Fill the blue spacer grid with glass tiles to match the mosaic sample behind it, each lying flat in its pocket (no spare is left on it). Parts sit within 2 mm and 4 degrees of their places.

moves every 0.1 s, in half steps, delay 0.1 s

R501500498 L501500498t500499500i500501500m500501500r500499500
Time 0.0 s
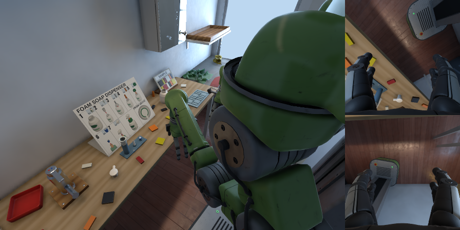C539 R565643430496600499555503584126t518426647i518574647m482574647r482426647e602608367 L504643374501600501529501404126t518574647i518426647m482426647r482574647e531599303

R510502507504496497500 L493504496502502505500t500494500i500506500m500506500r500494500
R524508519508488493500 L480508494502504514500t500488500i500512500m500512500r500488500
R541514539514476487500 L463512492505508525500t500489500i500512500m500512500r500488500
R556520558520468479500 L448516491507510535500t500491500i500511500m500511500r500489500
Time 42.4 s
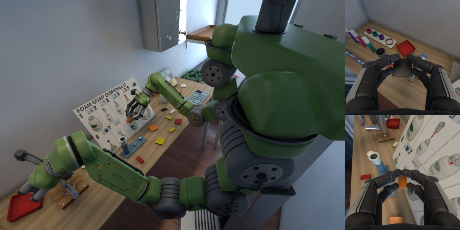C539 R439639421440564452437500578000t518491643i518505642m482517646r482484646e534630410 L396612311424564504506500600013t518516644i518487643m482471646r482529646e498626305

hold
L503500499
hold
B496499500
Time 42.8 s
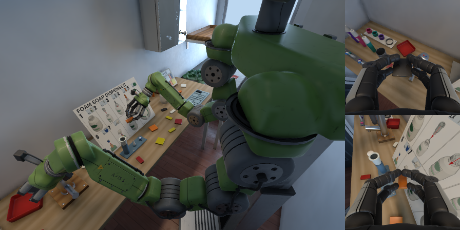C539 R439639421440564452437500578000t518491643i518505642m482517646r482484646e533631411 L397612311424564504506500600013t518516644i518487643m482471646r482529646e499626305

B487495500
R505498498 B477491500
B477491501
B486494500
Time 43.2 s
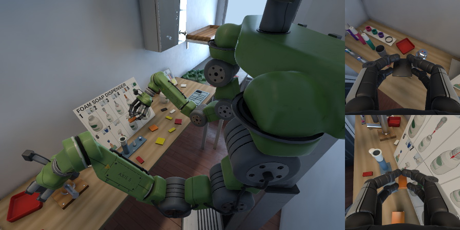C539 R445639423441565452437500578000t518491643i518505642m482517646r482484646e539631412 L402612312424565505506500600013t518516644i518487643m482471646r482529646e504626306

B494493495
B493484485
B486471475
B480460466
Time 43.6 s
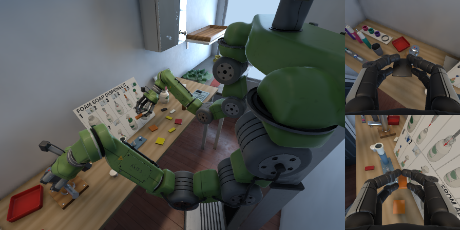C539 R451639430439565454440500580000t518491643i518505642m482517646r482484646e545631417 L406612321424565507509499600013t518516644i518487643m482471646r482529646e508626312

B475452460
B471448456
B471448455
B473451458
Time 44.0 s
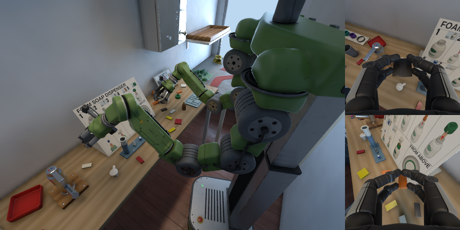C539 R477639467434564462450500587000t518491643i518505642m482517646r482484646e565631438 L419611365425564516521501598013t518516644i518487643m482471646r482529646e516626338

B477458464
B483468472
B490480482
B496491492
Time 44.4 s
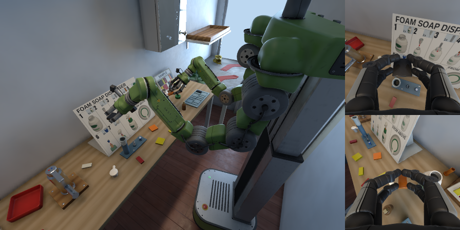C539 R499639492430564468459500591000t518491643i518505642m482517646r482484646e586631457 L430611396427564523531501595013t518516644i518487643m482471646r482529646e526626362

B498492494
B496483487
B493470477
B491459469
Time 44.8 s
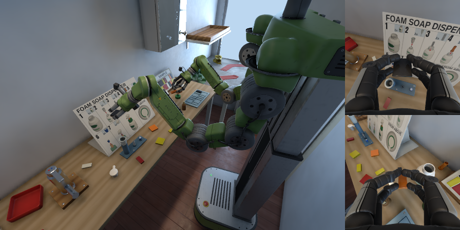C539 R503639498430565472462499593000t518491643i518505642m482517646r482484646e591631462 L432613404429565526534499594013t518516644i518487643m482471646r482529646e529626369

B488450463
B487445460
B486444459
B487447460
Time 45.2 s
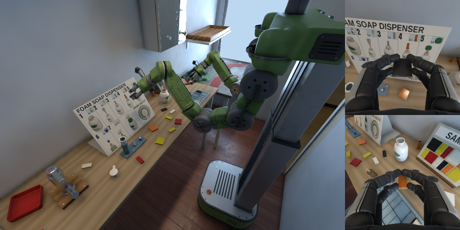C539 R531639530426564479473500596000t518491643i518505642m482517646r482484646e610631480 L449611446431564534545501589013t518516644i518487643m482471646r482529646e538626395

B488453464
B491461470
B493471478
B496483487
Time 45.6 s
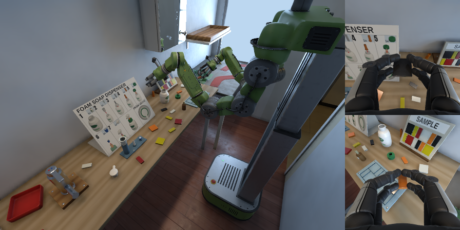C539 R556639553424564487483500599000t518491643i518505642m482517646r482484646e632631497 L466611477435564540553501585013t518516644i518487643m482471646r482529646e551626420

hold
hold
hold
hold
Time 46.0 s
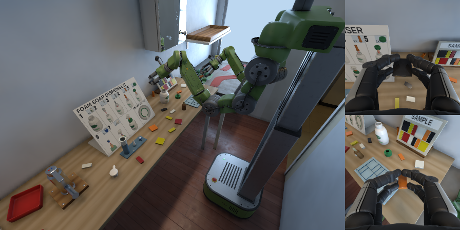C539 R559639555425564488484500599000t518491643i518505642m482517646r482484646e636631500 L468612481436564542554500584013t518516644i518487643m482471646r482529646e554626425

hold
hold
hold
hold
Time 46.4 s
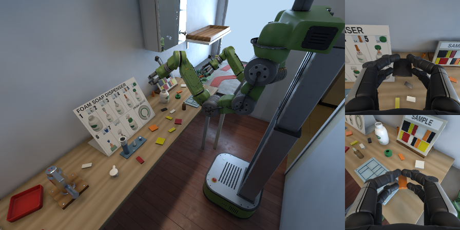C539 R560639556424564488484500599000t518491643i518505642m482517646r482484646e636631500 L468611481436564542555500584013t518516644i518487643m482471646r482529646e554626425

hold
hold
R501504498 L502504496
R503516499e499518502 L503516499e500518500
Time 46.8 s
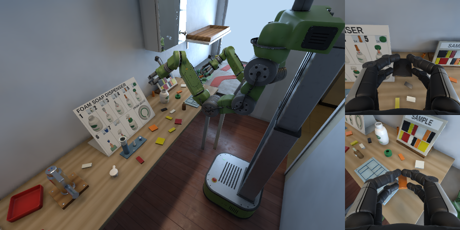C539 R559639556425564488484500599000t518491643i518505642m482517646r482484646e636631500 L468612481436564542555500584013t518516644i518487643m482471646r482529646e554626425

R503534499e499534502 L503534499e499534502
R503546499e500544500 L503546499e500544500
R501548498e500544500 L501546498e501544498
R501544498e500542500 L501544498e500542500
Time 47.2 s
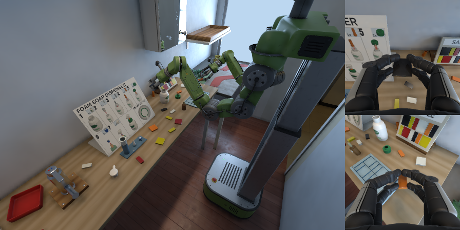C539 R560647556425564488484500599000t518491643i518505642m482517646r482484646e636637500 L468620481436565542555500584013t518516644i518487643m482471646r482529646e554632425

R501532498e498538504 L501532498e496538503
R501514498e497524505 L503514499e494522504
hold
hold
